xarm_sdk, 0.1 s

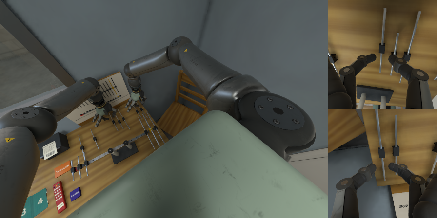R 611 -181 75, 0 6 -100, 3 100 6, 23, tips 0 -21 145, 23 102 129, 0 20 146, -23 98 133. L 634 43 74, -1 5 -100, -3 -100 -5, 23, tips 0 21 145, 23 -102 129, 0 -20 146, -23 -101 131. Base. Camera 114 -44 760, 43 -32 -84, -59 -81 0
right.set_servo_cartesian([611.3, -181.3, 74.9, 176.8, 0.0, 178.1])
right.set_gripper_position(158)
right.move_thumb(0.0, -21.4, 144.8)
right.move_index(23.0, 102.3, 129.1)
right.move_middle(0.0, 19.7, 146.4)
right.move_ring(-23.0, 98.5, 132.8)
left.set_servo_cartesian([634.5, 43.0, 74.3, -177.2, 0.6, -1.7])
left.set_gripper_position(158)
left.move_thumb(0.0, 21.3, 144.8)
left.move_index(23.0, -102.4, 129.4)
left.move_middle(0.0, -19.8, 146.4)
left.move_ring(-23.0, -100.8, 130.9)
base.move(0.0, 0.0, 0.0)

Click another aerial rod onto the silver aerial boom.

right.set_servo_cartesian([611.2, -180.7, 75.3, 176.9, 0.0, 178.0])
right.set_gripper_position(160)
right.move_thumb(0.0, -21.5, 144.8)
right.move_index(23.0, 102.0, 129.3)
right.move_middle(0.0, 20.0, 146.4)
right.move_ring(-23.0, 102.1, 129.2)
left.set_servo_cartesian([636.3, 43.8, 74.1, -177.2, 0.2, -1.5])
left.set_gripper_position(160)
left.move_thumb(0.0, 21.1, 144.8)
left.move_index(23.0, -102.7, 129.1)
left.move_middle(0.0, -19.3, 146.6)
left.move_ring(-23.0, -103.0, 129.4)
